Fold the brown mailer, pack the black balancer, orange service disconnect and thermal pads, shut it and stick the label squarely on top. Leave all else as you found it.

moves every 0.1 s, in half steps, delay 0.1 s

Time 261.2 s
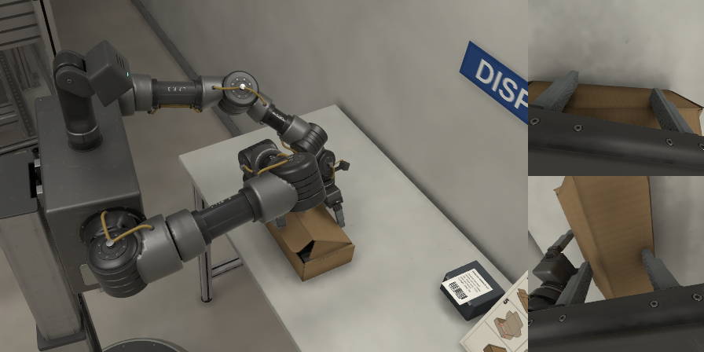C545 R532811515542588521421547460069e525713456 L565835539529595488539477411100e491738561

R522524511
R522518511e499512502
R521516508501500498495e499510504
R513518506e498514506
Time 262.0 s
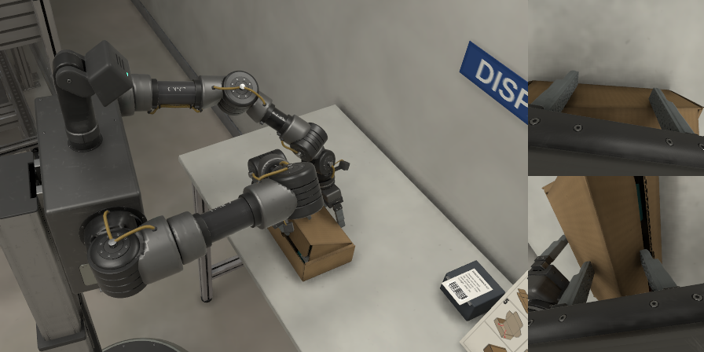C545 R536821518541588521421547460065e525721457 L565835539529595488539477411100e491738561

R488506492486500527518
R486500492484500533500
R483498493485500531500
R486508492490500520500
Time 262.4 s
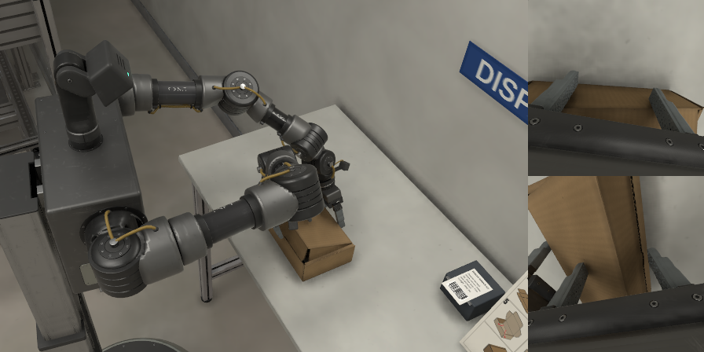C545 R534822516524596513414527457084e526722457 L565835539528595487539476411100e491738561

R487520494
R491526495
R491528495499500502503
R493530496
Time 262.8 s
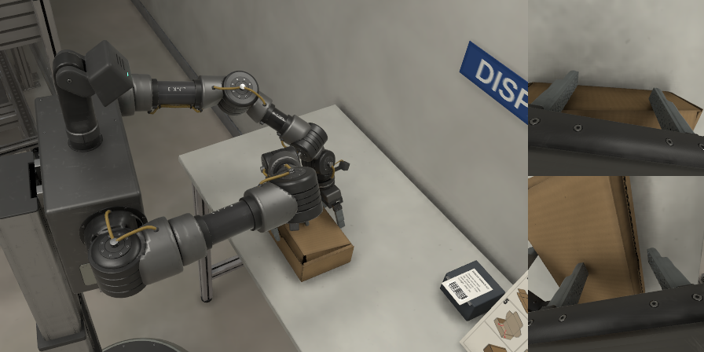C545 R532825516519598510413521456084e525724457 L565835539529595487539477411100e491738561

R495530496e496514505
R497522497e496508505
R498512499e497508503 Le497506503
R498506499
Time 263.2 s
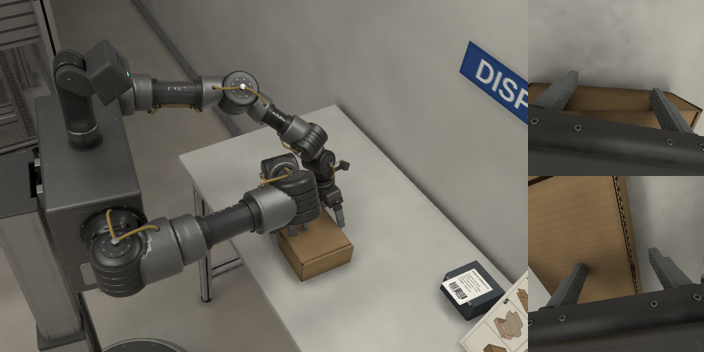C545 R531830515518598510413521456087e525727458 L565835539529595487539477411100e491738561

hold
hold
hold
R493460496 L508470502
R490418491502498499487 L512440508
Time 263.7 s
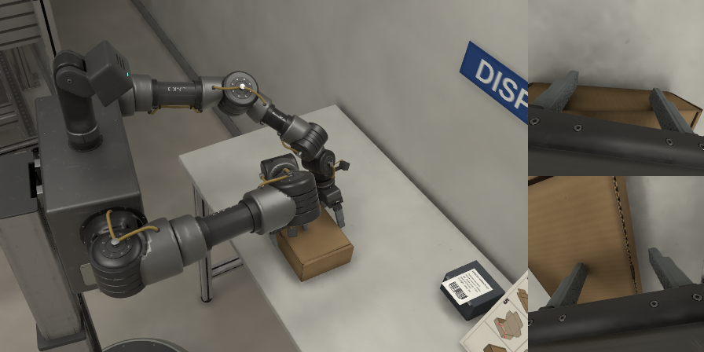C545 R531831515518598510413521456087e525728458 L565835539529595488539477411100e491739561

R516408480520488489500 L509424511
R543426467537476480473 L501432511
R568448453549468475500e553482328 L502456507
R580472449554466474476
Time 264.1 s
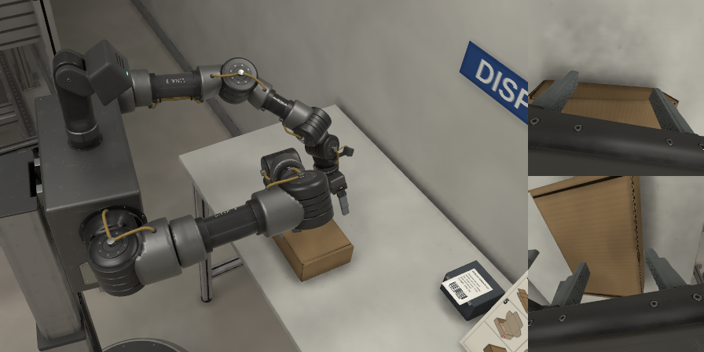C545 R534814511524594525419534452071e531716443 L566821542529595487539476411100e491729565

R586490448552468472500
R588500449551470469489
R588508451551470469500
R588514451551470467493e472594383
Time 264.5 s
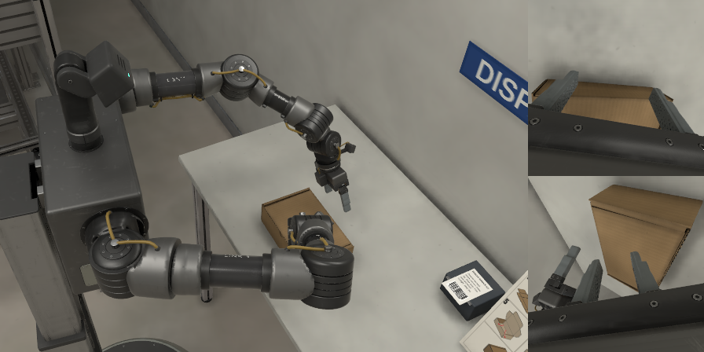C545 R550810502530575559438563453040e536727403 L567820541529595488539477411100e491728565

R587518453550472467500
R587520453548472466497
R577522460541474468500
R565520465536476471500e470610518
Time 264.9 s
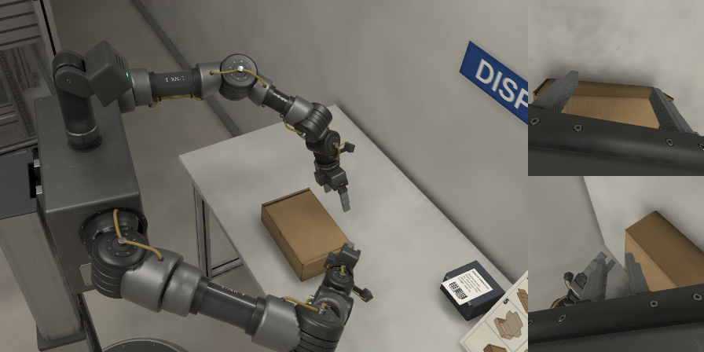C545 R571814491527537589468591472026e530747386 L566819541529595488539477411100e491728565

R550516471530480478500e466606530
R525512480516490488500
R506506493506498495500
hold
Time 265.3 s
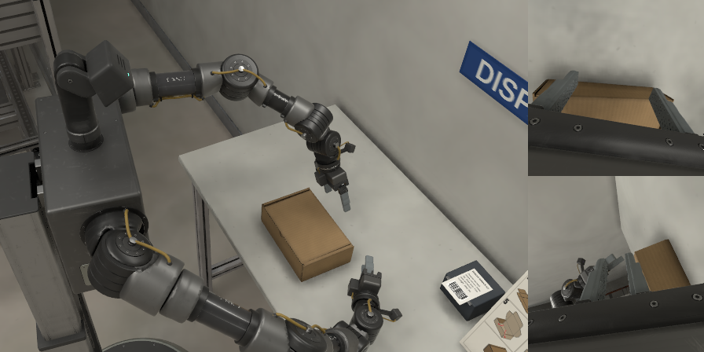C545 R581818484517515597486598488026e525766391 L567820542529595488539477411100e491728565

hold
R500500500 B501500499
B509500495
L500500500 B521500487
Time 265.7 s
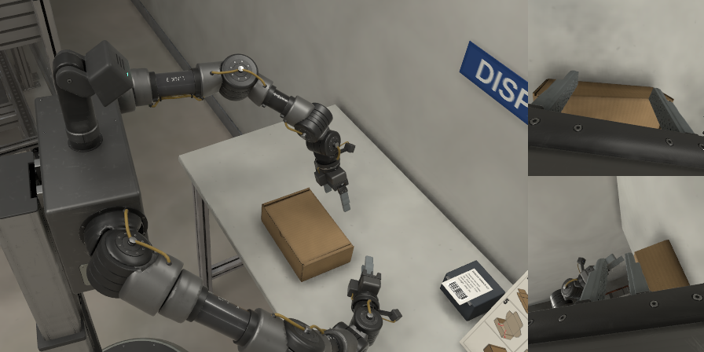C545 R581818484518514597487598488026e524766391 L567820541529595487539477411100e491728565

B533499480
B543499474
R509508498 L511506499 B551499471
R504502499 B555499467
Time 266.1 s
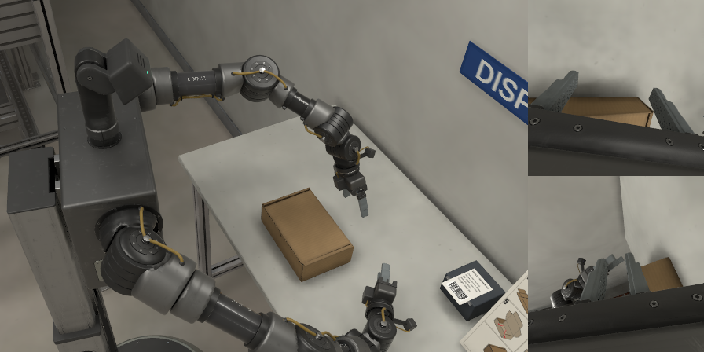C545 R594817477524514596486598489026e532766387 L583819535528595486533476409100e510728563

L498500498 B557498464
B554498465
B549499470
B542499475
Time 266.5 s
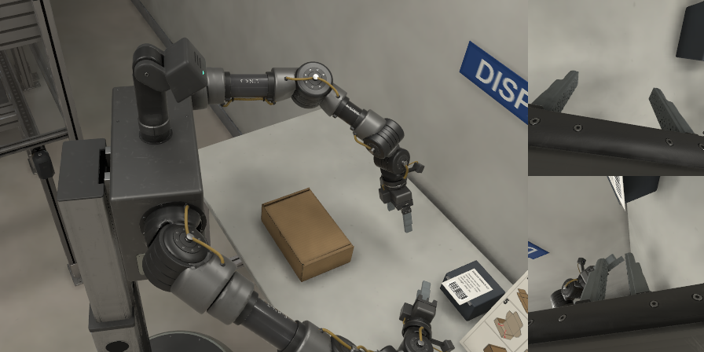C545 R619818463534514593485598491026e546766381 L614820522526595483523477406100e543728558

B531499480
R494496502 B519500488
L492492503
R490494503
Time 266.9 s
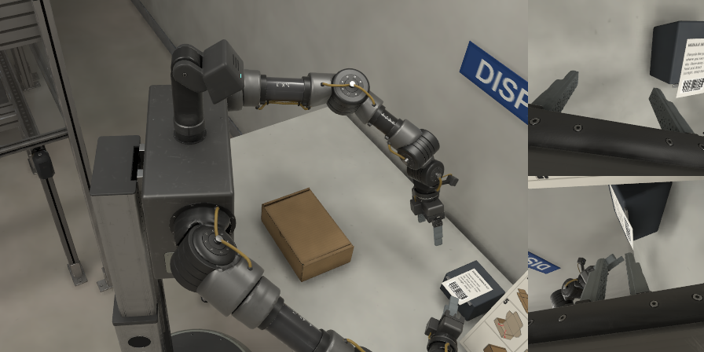C545 R632818454539514591484598492026e555766376 L630820513524595481518477404100e562728553

R492494504 L492494504
hold
hold
R509526509500502500500
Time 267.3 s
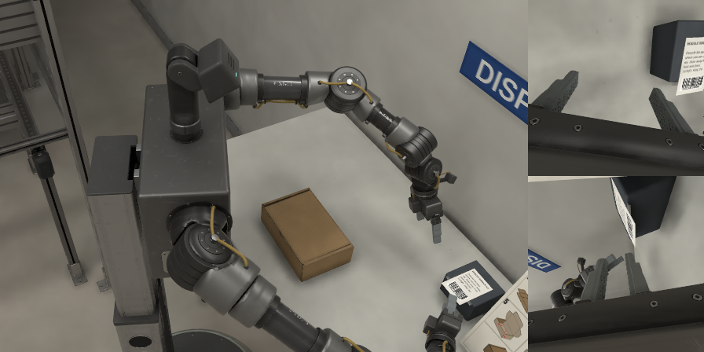C545 R631817455539514591485598492026e555766377 L629819514525595481518477404100e562728554

R511542519500504500497
R510544531500504500500
R516536537500504500500
R521526545
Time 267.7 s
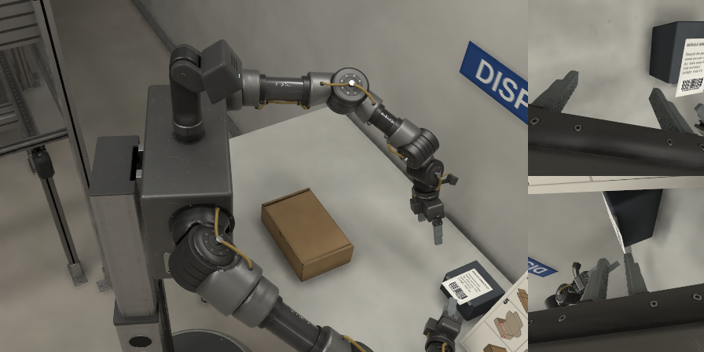C545 R633824458541514590484598492023e554773384 L630820514525595481518477404100e562728554

R523518547
R520510539500502500500 L500500502
R512504529
R505500514
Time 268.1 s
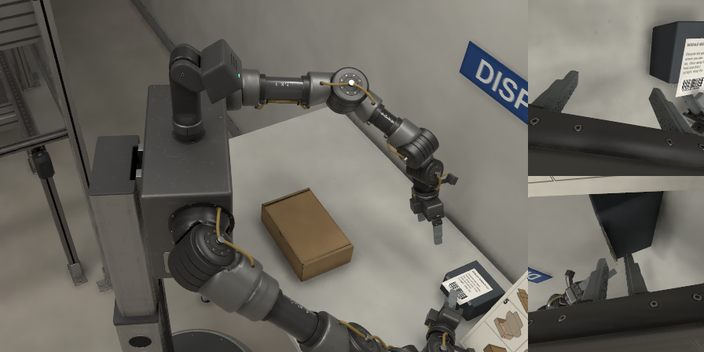C545 R637829467542514590484598492023e555779398 L630820514525595481518477404100e562728554

hold
R500500500
R502500500500500500477
hold
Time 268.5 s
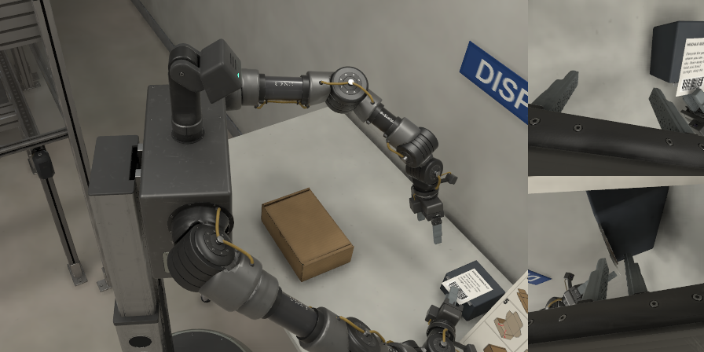C545 R638829469542514590484598492023e555780400 L630819514525595481518477404100e562728554

hold
hold
hold
hold
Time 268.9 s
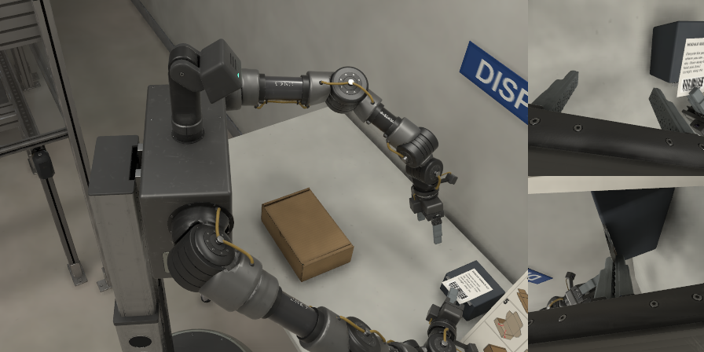C545 R639827469543513590486599493000e555779400 L630819514525595481518477404100e562728554

R496512500
R496504500
R496494500
R494478498498500508500
